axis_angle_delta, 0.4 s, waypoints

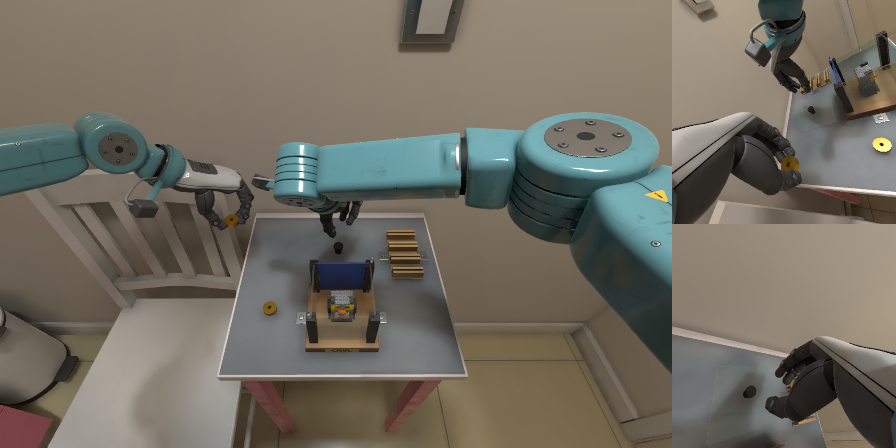R 560 -7 115, 0 0 -100, 80 -60 0, 30, tips 15 25 124, 23 69 125, 6 69 125. L 549 193 142, 0 0 -100, -58 82 0, 20, tips 15 -27 125, 24 -62 126, 6 -63 125. Base. Head 0 48. Camera 164 0 555, 67 0 -74, 0 -100 0

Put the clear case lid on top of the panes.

right position: 2.0 0.1 -5.2; rotation: 0.00 0.00 -1.00 3.0; gripper: 2.9; thumb: 0.0 0.0 0.0; index: 0.0 -0.1 0.0; middle: 0.0 0.0 0.0
left position: 0.0 0.0 0.0; gripper: 0.4; thumb: 0.1 -0.9 -0.2; index: -0.1 0.5 -0.1; middle: 0.0 0.4 -0.2
head: 0.1 0.0
